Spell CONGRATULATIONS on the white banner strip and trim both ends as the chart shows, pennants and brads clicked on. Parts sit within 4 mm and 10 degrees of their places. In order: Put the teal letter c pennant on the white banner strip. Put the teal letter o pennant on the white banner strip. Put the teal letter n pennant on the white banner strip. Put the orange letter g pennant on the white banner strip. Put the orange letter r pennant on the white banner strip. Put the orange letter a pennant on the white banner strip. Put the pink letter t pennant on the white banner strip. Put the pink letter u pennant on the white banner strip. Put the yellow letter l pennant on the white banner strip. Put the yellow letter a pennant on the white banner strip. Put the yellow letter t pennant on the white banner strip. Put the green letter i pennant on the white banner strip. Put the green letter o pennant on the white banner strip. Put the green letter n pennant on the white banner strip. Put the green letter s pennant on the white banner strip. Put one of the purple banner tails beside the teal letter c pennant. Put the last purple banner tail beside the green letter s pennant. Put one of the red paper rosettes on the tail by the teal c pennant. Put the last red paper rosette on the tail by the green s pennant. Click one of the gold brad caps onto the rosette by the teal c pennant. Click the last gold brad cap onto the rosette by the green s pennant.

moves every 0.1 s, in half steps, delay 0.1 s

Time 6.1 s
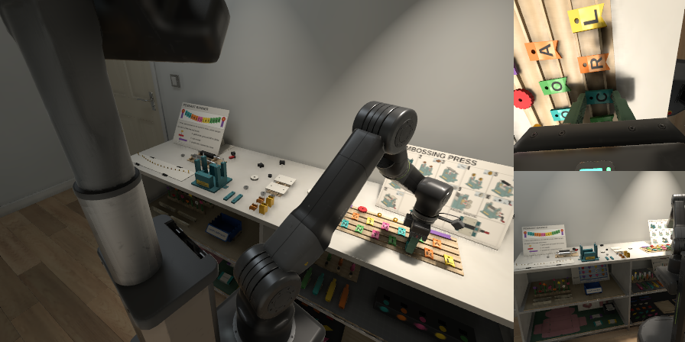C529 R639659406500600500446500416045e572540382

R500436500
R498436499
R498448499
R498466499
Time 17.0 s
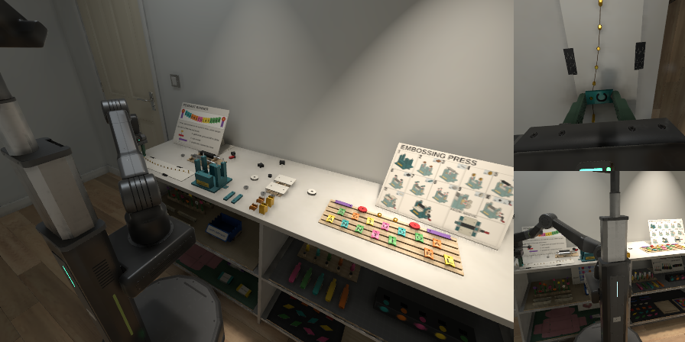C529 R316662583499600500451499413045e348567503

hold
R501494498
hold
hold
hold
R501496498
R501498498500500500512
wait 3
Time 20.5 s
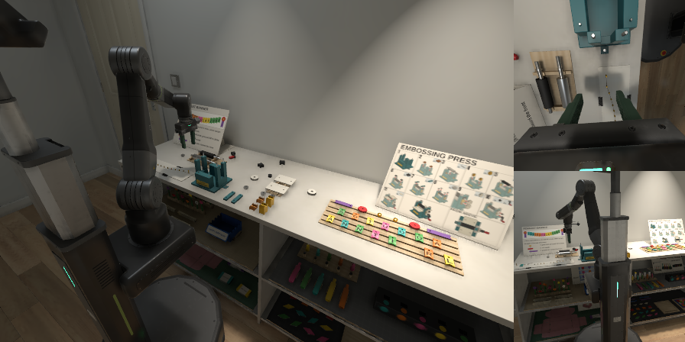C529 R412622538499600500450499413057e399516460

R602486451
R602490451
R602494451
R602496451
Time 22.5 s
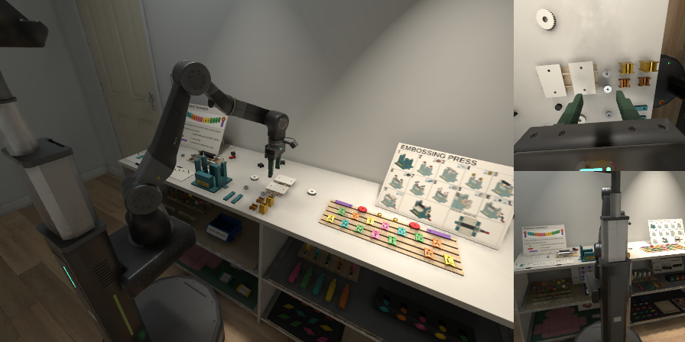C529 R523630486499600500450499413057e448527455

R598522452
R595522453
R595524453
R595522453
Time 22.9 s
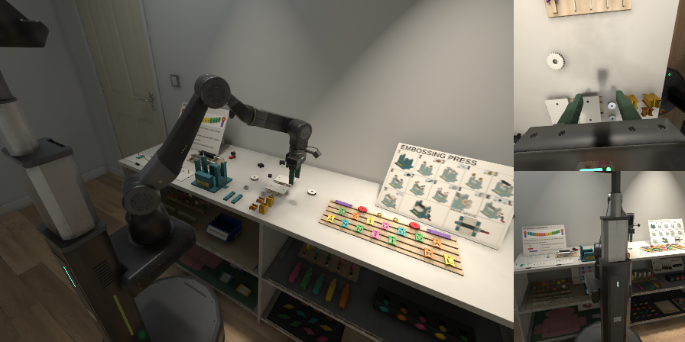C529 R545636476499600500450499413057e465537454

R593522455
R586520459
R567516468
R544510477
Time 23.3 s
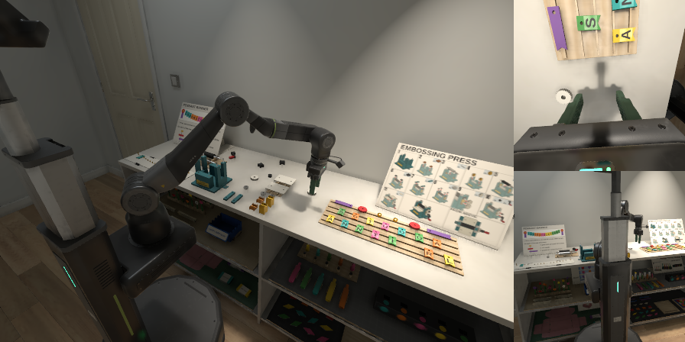C529 R566641466499600500450499413057e480551452

R520502489
hold
R498498499
hold
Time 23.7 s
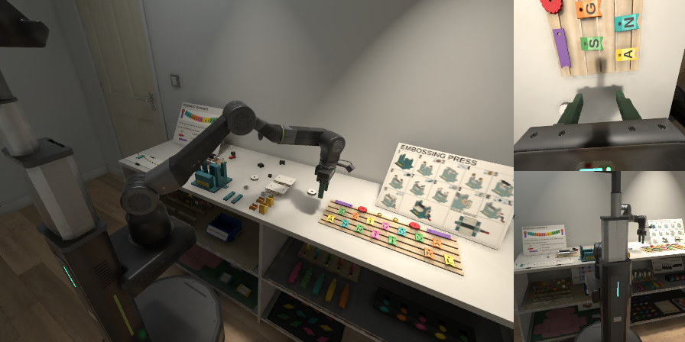C529 R572643463499600500450500413057e484557451

R498498499
hold
R496496501
R493496502
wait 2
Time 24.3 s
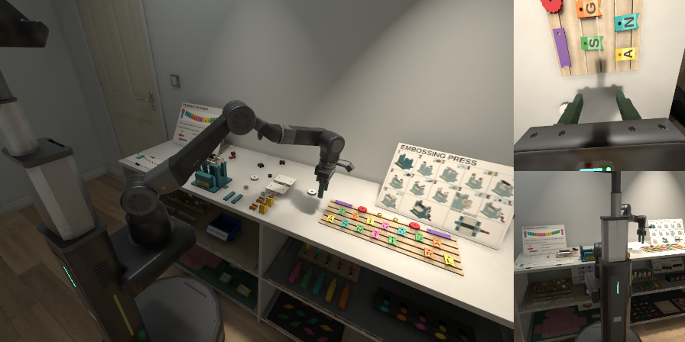C529 R572643463500600500450500413057e484556451

hold
B500499500
B500492500
B500481500
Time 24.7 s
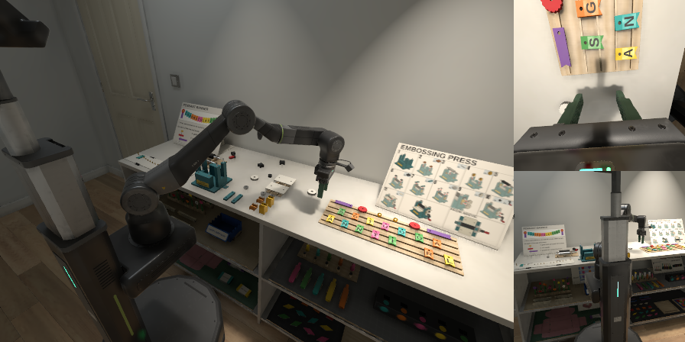C529 R572642463500600500450500413057e484556451

B500469500
B500458499
B500450499
B500443500
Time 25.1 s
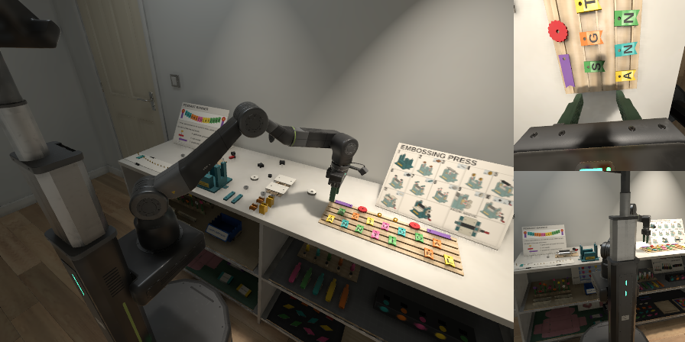C529 R585642455500600500450500413057e495556445

B501439500
B501436499
B500435499
B500436500
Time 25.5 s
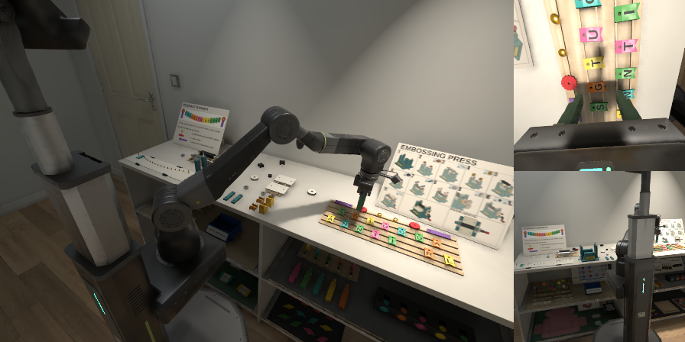C529 R609643442499600500450500414057e518556432

B500439500
B500445499
B500452499
B500461499
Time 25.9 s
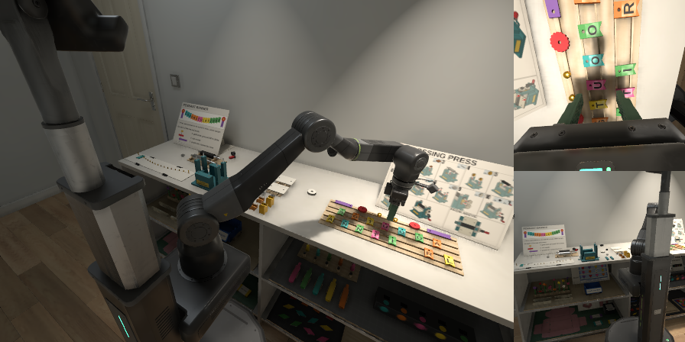C529 R631643428499600500450500414057e541556418

B500471500
B500483500
hold
hold
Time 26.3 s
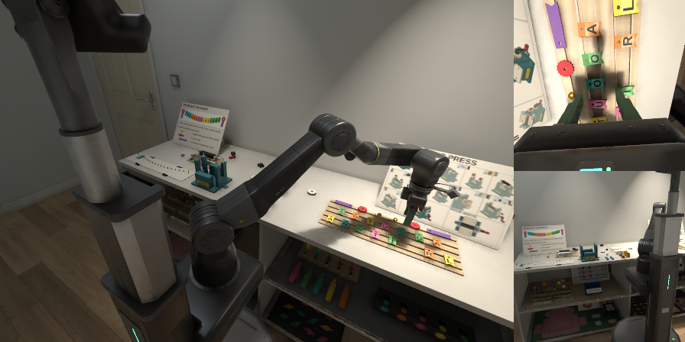C529 R641643423499600500450500414057e552556411

hold
hold
R501502498
R499514502
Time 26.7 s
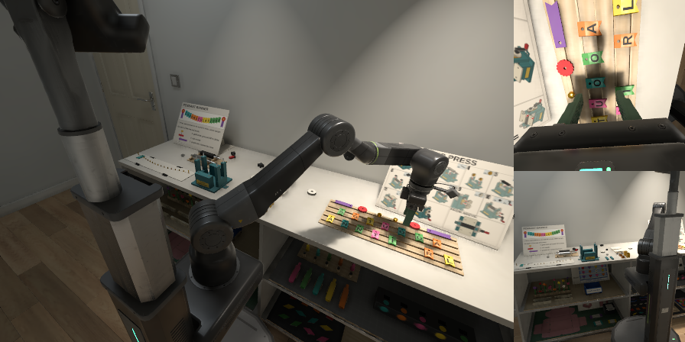C529 R640643423500600500450500414057e552556411

R503532503
R507554504
R509566505
R503558503
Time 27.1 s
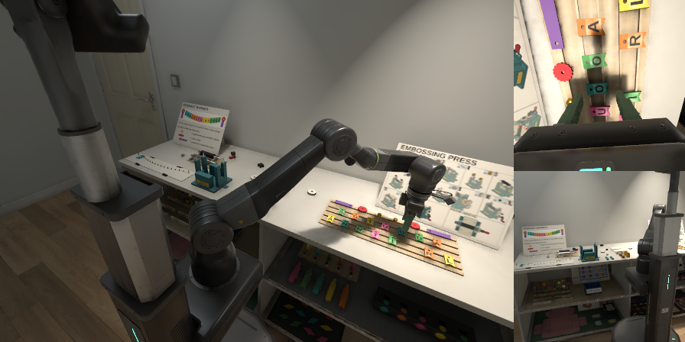C529 R642652424499600500450499414057e555560412

R500538500
R498516499
hold
R496498499
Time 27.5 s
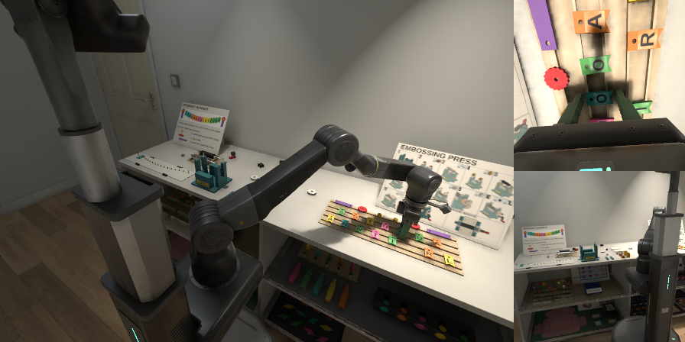C529 R642659424500600500450500414057e557565413

R496498499501498498460
R498498499500498500460
R498498499500500500460
hold
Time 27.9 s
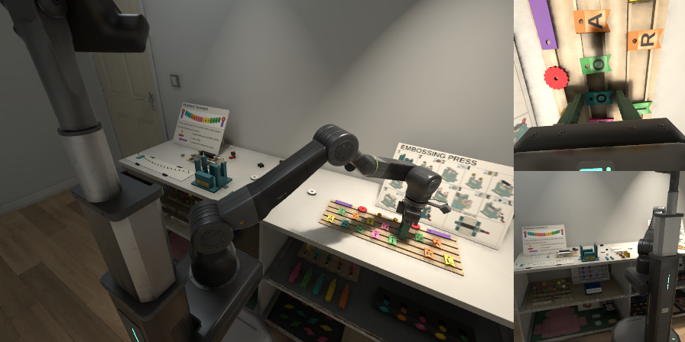C529 R642659424500600500450500413049e557565413

R498498499500500500490
R498498499500500500490
R498496499500500500490
R496482499
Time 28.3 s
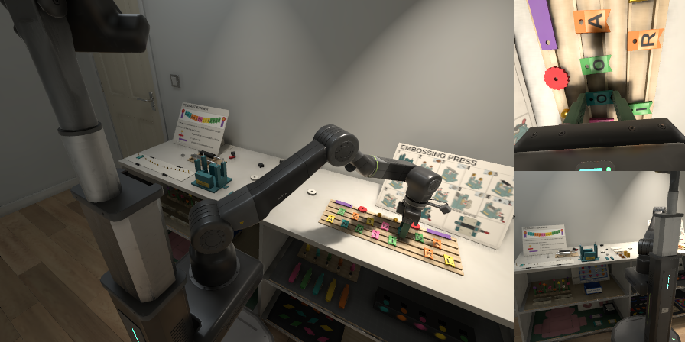C529 R642659424500600500450500413045e557565413

R496470499
R498462499
R498464499
R498478499
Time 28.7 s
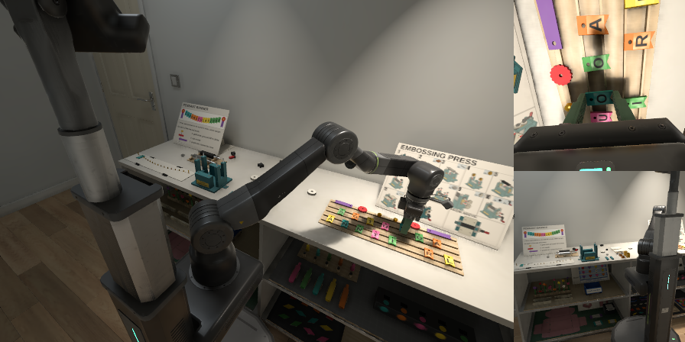C529 R642653424500600500450500413045e556563413

hold
hold
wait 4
R497498497
hold
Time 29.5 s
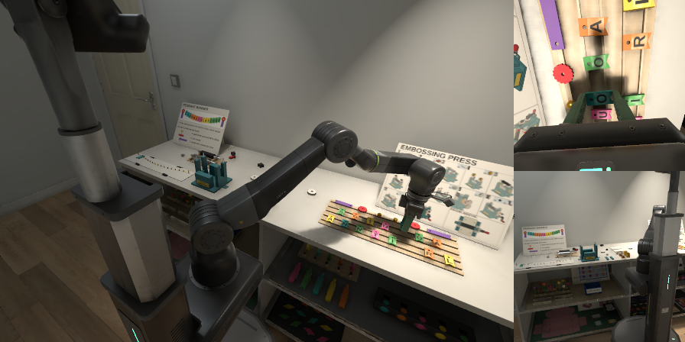C529 R642652424500600500450500413045e556562413

hold
hold
B500503500
B500512500
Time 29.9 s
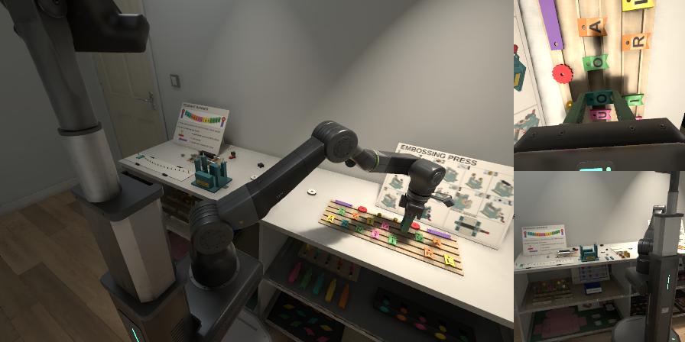C529 R642652424500600500450500413045e556562412

B500524500
B500537500
B501547500
B501555501
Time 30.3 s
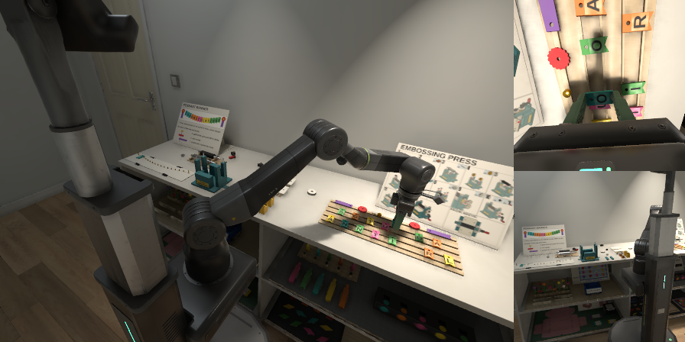C529 R634652429499600500450500413045e547561417

B500560501
B500563500
B501563500
B501560500
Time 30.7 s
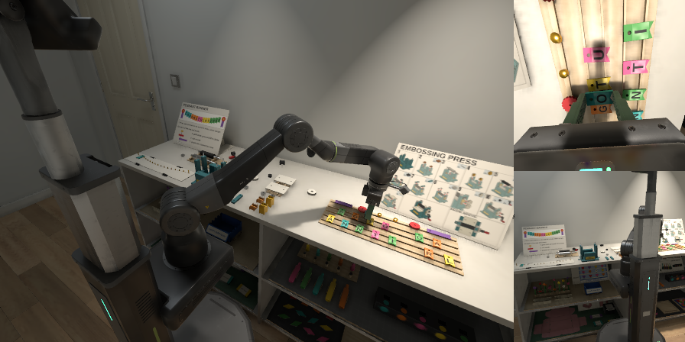C529 R612652442500600500450500413045e525561431

B500554501
B500546501
B500536500
B501525500
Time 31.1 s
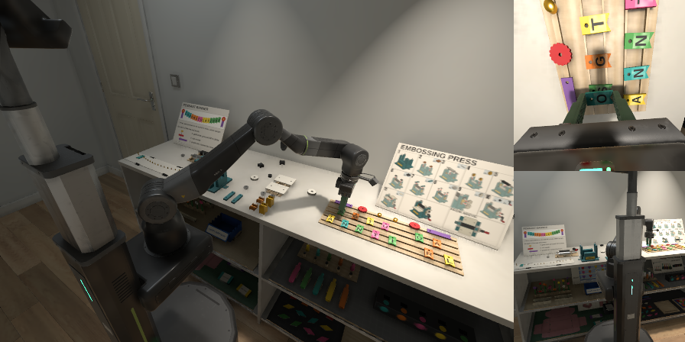C529 R591652455500600500451500413045e505562443

B500512500
hold
hold
hold
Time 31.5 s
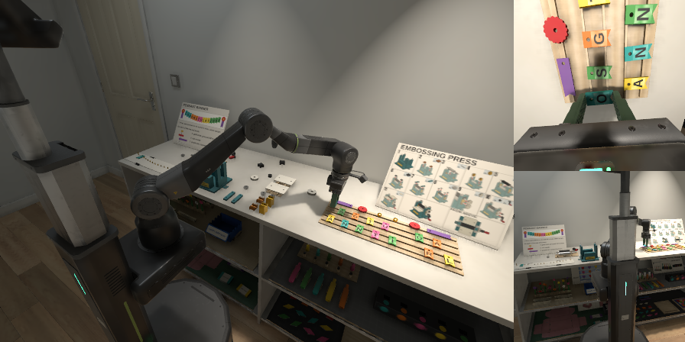C529 R585652458500600500450500413045e499562446

hold
R482486506
R468474512
R446460525
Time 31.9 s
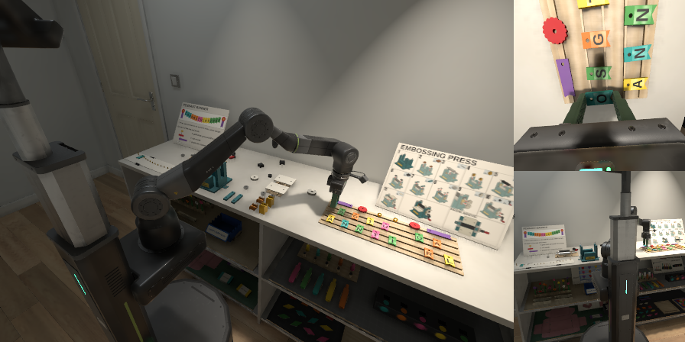C529 R584651458499600500450499413045e498560446

R425456534
R411454538
R404460541500500500500
R402466542
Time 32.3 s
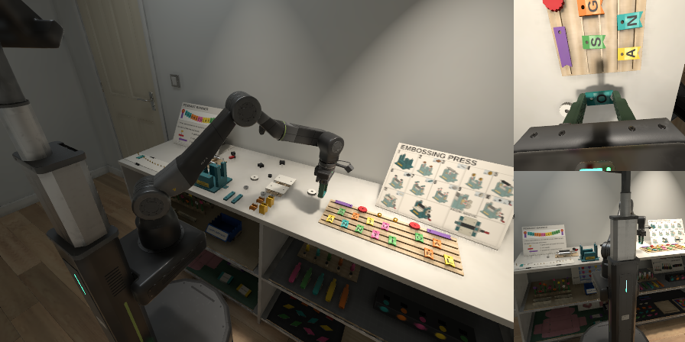C529 R570643465500600500450500413045e486546448

R401470544
R401472544
R399474543
R399474543
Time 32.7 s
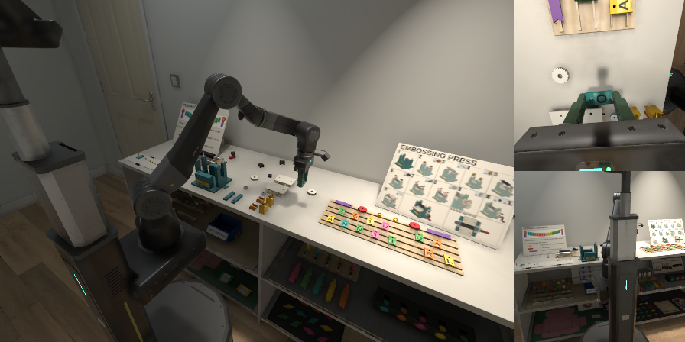C529 R548636475500600500450500413045e470533450

R399474543
R399474545
R399476545
R401476544
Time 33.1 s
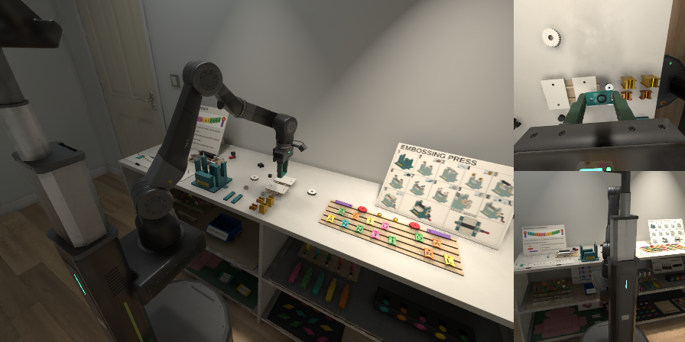C529 R527631485500600500450500413045e455524450

R401476544
R399474543
R399474543
R401476544502502501500
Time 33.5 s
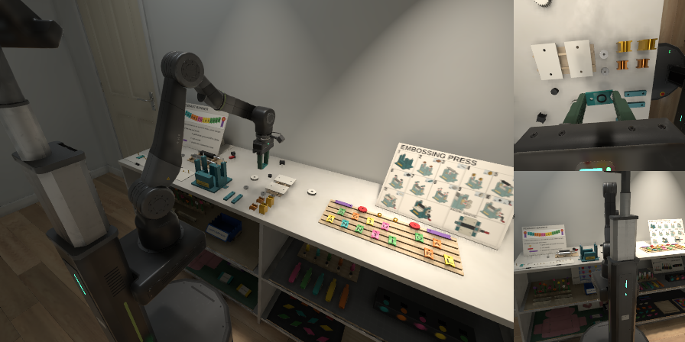C529 R505626495501600500450500413045e441519449

R401478544
R399480543
R399482543499500502500
R399486543
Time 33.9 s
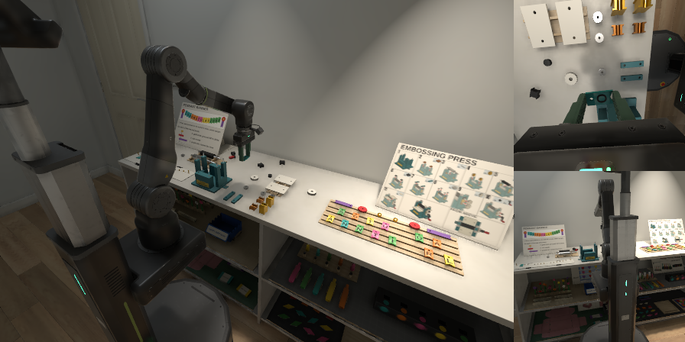C529 R483621504501600500450501414045e429515446

R399488543
R401490546
R401492546
R399496545
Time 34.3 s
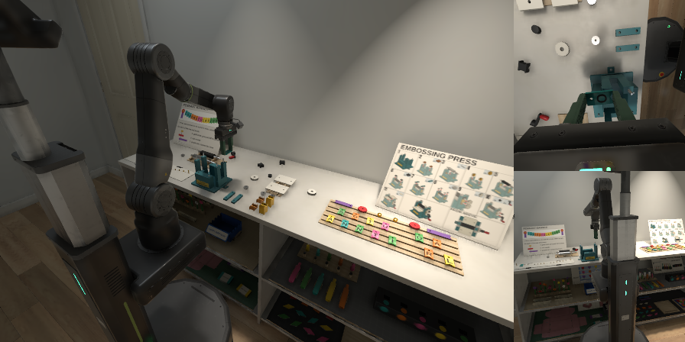C529 R461619514501600499450500414045e421514445

R399498545
R399500545
R401502546501502502500
R401506546
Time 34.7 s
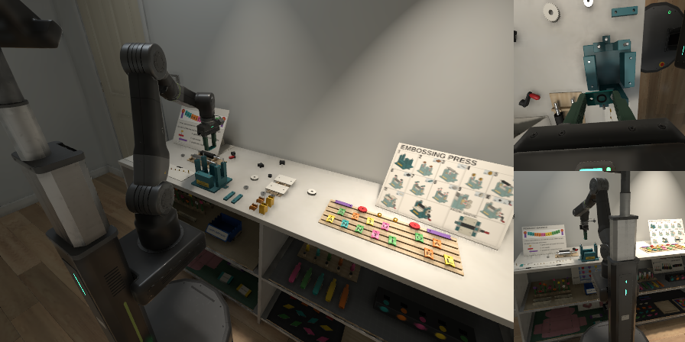C529 R439618524501600499450500414045e414514448

R401510546
R401514544
R401518544
R401522544
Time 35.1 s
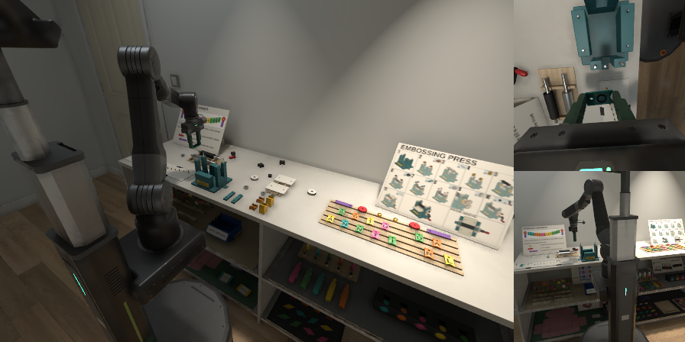C529 R417620534500600500449500414045e408516454

R403526544
R406530543
R406534543
R406534543
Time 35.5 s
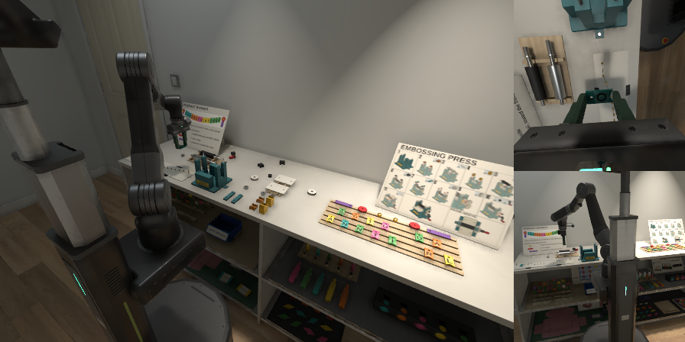C529 R396626544500600500449500414045e399521464

R406534541
R406534541
R406534541
R406536541
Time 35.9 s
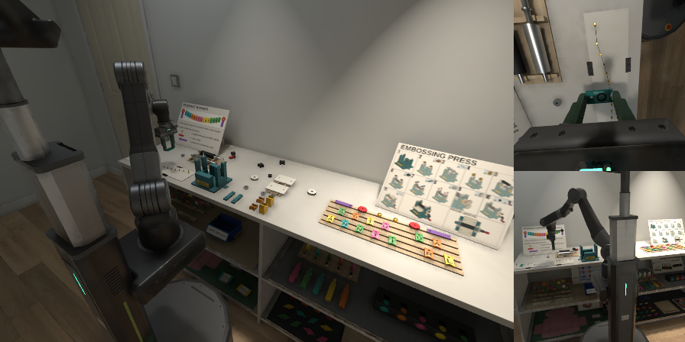C529 R375634553500600500449500414045e388529474

R408536542
R408534542
R406534541
R406534541
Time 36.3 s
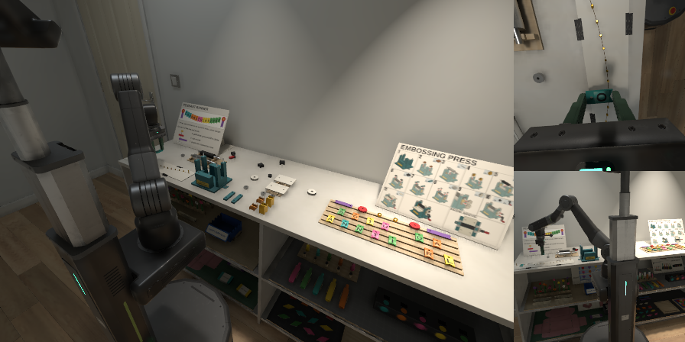C529 R354642563500600500449500414045e376540484

R408534542
R413530537
R423528531
R444522522
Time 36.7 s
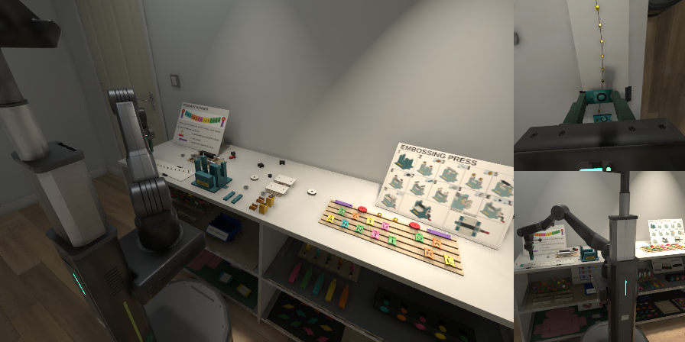C529 R334650572500600500449500414045e364556492

R465514515
R484504506
R498500501500502500500
hold
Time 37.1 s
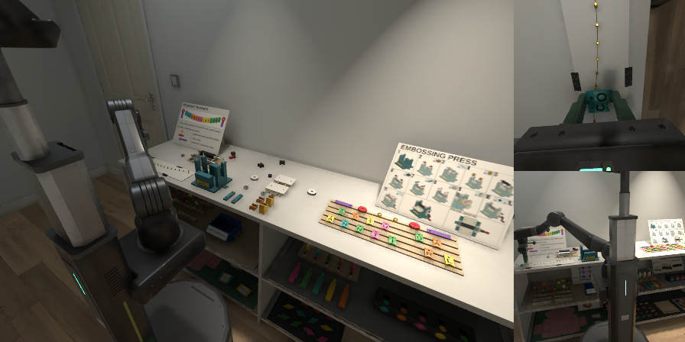C529 R325654576500600500449500414045e359564495

hold
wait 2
R503498497
R505498495
hold
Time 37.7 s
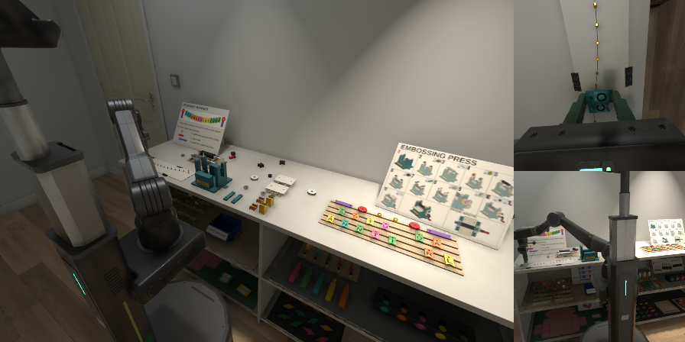C529 R325654576500600500448500414045e359565495

hold
hold
R489504503
R480510507
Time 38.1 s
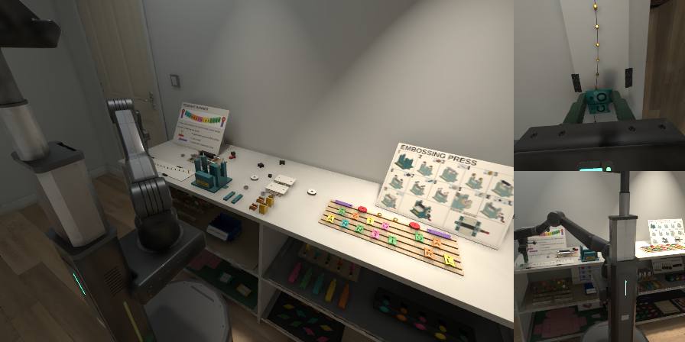C529 R325654576500600500448500414045e359564495

R482518506
R487518503502500501500
R494518500
R498516499
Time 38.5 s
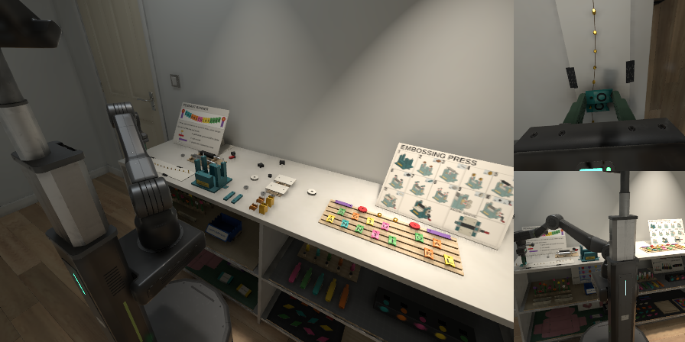C529 R321658578500600500448500415045e357569497

R501518498
R501524498
R501524498
R501526496
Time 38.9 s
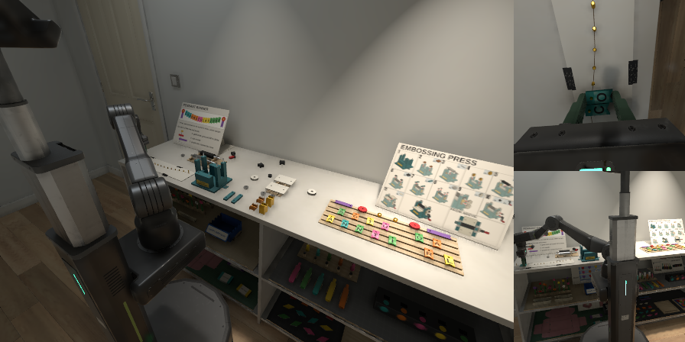C529 R321661578500600501448501415045e356571497

R503516497
R503504497
R503500497
R503498497
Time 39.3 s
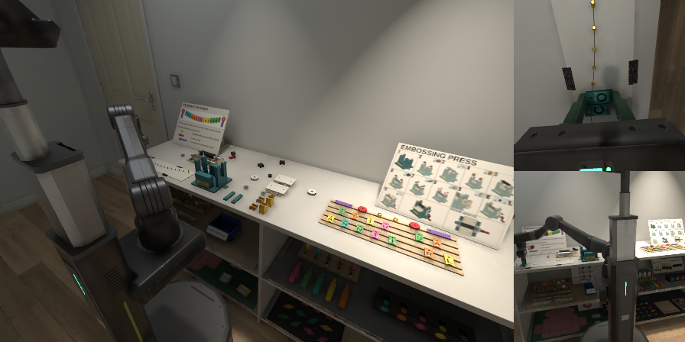C529 R321661578500600500448500414045e356571497

hold
hold
hold
R503496497
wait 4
R501498498
R501500498501500498512
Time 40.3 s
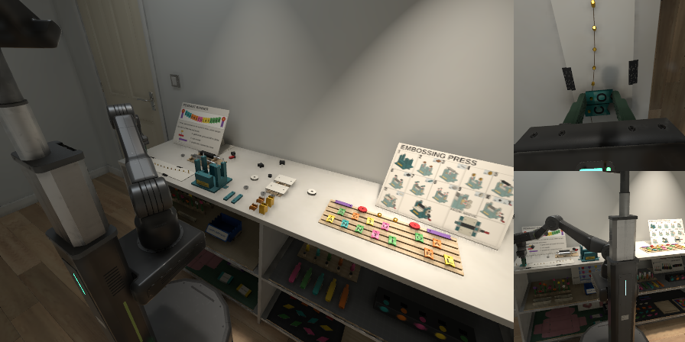C529 R321661578499600500448500414045e356571497

hold
hold
hold
hold
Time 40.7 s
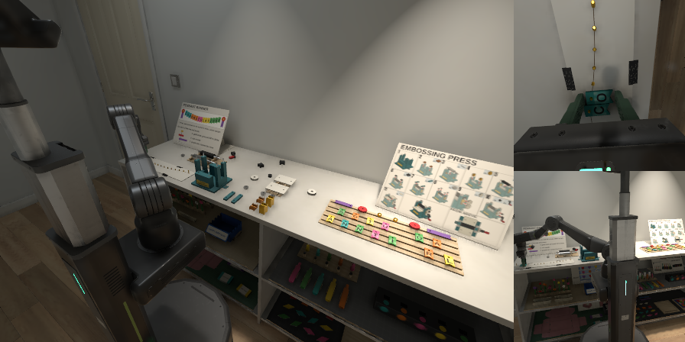C529 R321661578500600500448500414057e356571497

R501496498500500500500
R501494498
R502480499
R503464497
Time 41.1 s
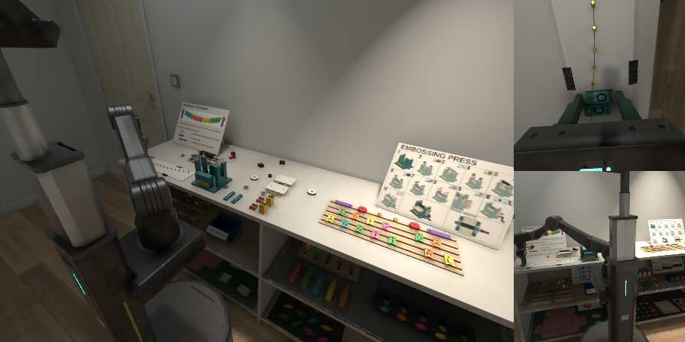C529 R321661578500600500448500414057e356571497

R510456492
R518460488
R534468480
R549474472
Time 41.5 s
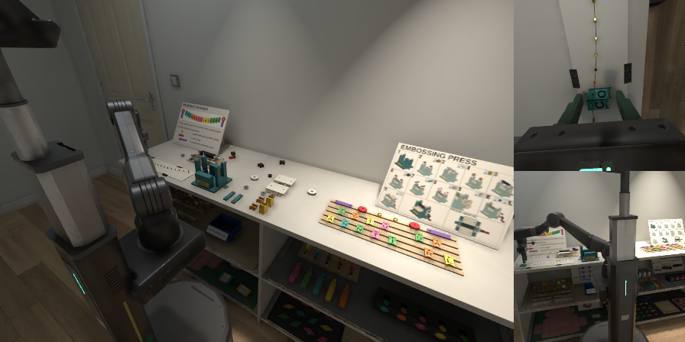C529 R324653576500600500448500414057e358566495

R570470463
R585466454
R590464450
R593464448
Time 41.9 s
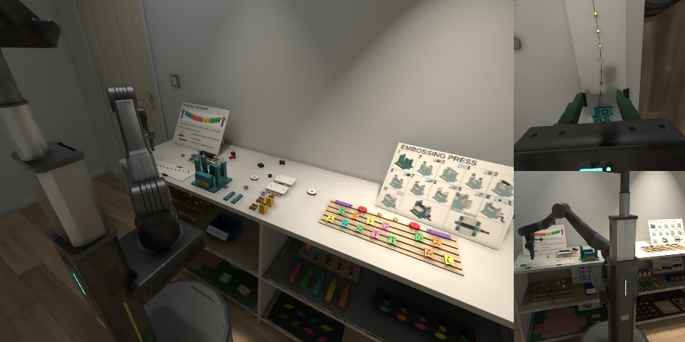C529 R340646568500600500448500414057e367551489

R593464448
R592464450
R592464450
R593464448
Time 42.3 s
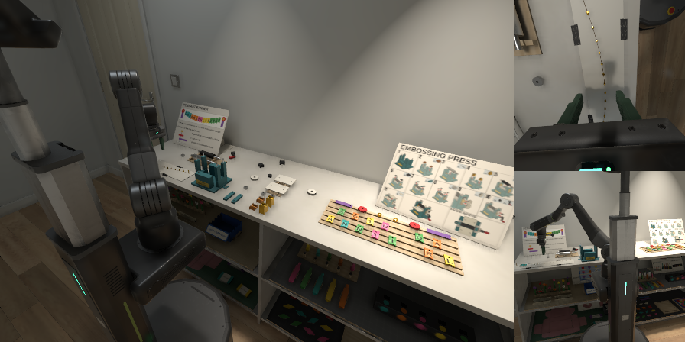C529 R360639557500600500448500414057e379536480

R593464448
R593464448498498499500
R592464450
R592464450
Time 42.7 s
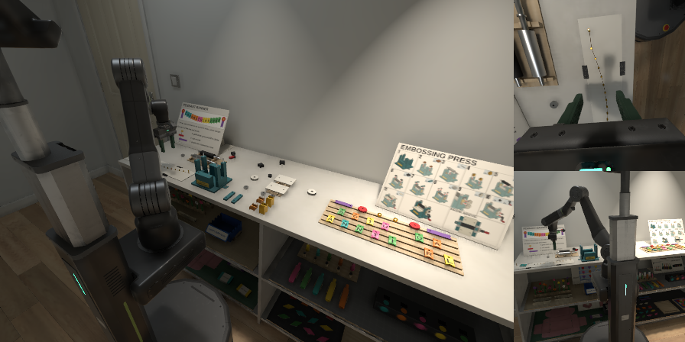C529 R380631546499600500449500414057e391525469

R593464448501500498500
R593466448
R595470449
R595474449500498500500
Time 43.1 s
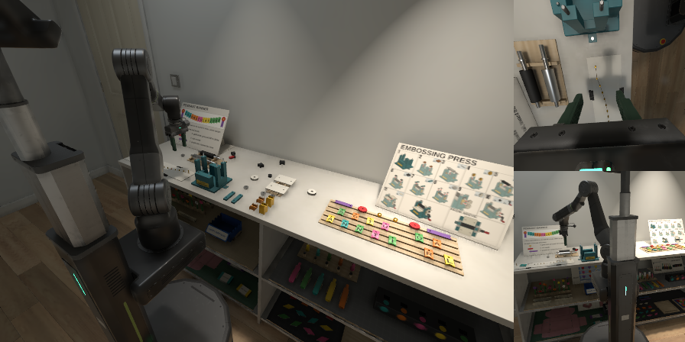C529 R400624535500600500449500414057e401518457

R596476449
R596480449
R597484447499498498500
R597488447
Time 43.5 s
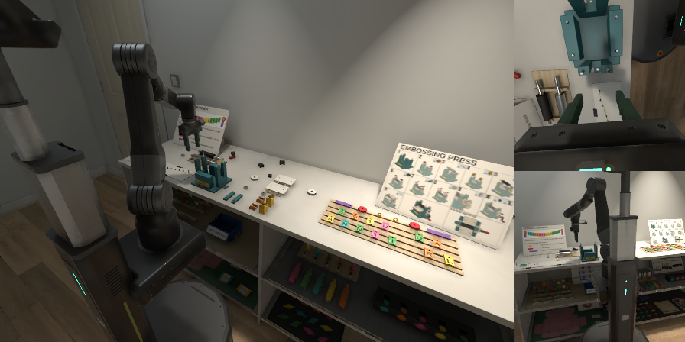C529 R421620524499600501450500413057e409514447

R597494447
R597498447
R597498447
R599500448
